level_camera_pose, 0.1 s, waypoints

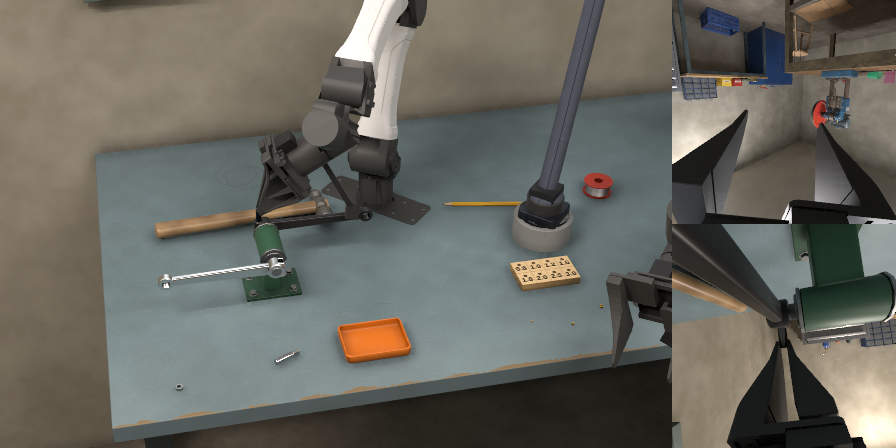R -119 1011 1475, -84 54 -11, 16 5 -99, 8. L 410 1016 1103, -52 31 -80, 79 -19 -59, 75. Camera 1128, 0 58 82, 100 0 0
R470753619416554489516505401008 L603754526448531420579481441075

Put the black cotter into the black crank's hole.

R470754619417555490515505401000
